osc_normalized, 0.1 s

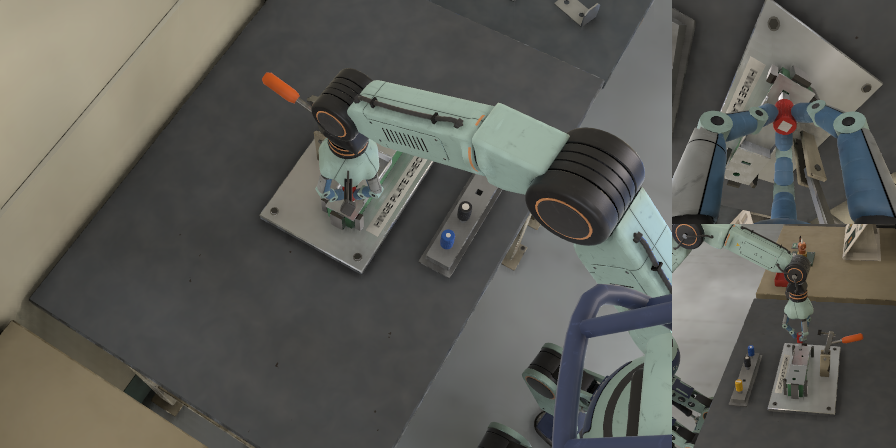R 547 11 116, 1 0 -100, 100 10 1, 16, tips 0 -15 145, 14 8 146, -14 8 146. Base. Camera 157 486 1314, 28 -31 -91, -80 -59 -4

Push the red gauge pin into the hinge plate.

[0.000, 0.000, -0.014, 0.000, 0.000, 0.000, 0.99, 0.000, 0.000, 0.000, 0.000, 0.000, 0.000, 0.000, 0.000, 0.000, 0.000, 0.000, 0.000]
